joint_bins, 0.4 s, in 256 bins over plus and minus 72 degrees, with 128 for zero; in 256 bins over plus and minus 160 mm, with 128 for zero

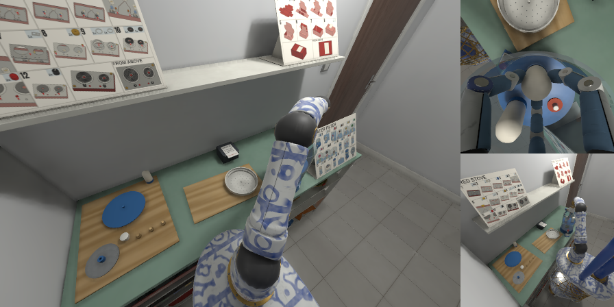R joints 50 37 -18 71 25 84 -10, 366 -412 1104, 16 26 -95, 50 -85 -15, 35, tips 0 -26 146, 22 12 146, -23 12 146. Torso joints 593. Base. Camera 11 110 1622, 63 -36 -69, -50 -87 0

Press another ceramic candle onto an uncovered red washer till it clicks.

128 129 128 129 128 127 127 37 128 128 128 128 128 128 128 128 128 128 128 128 128
